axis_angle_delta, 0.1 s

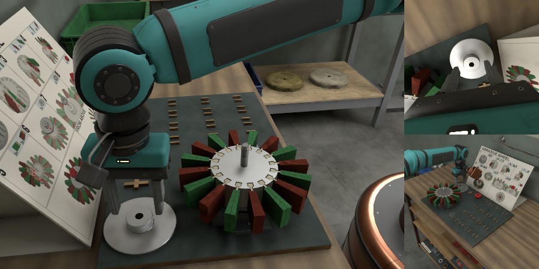R 864 285 59, 0 0 -100, 100 -1 0, 56. Camera 755 647 441, 2 -82 -57, -100 -1 -1

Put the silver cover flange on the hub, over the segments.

position: 0.0 0.0 -1.6
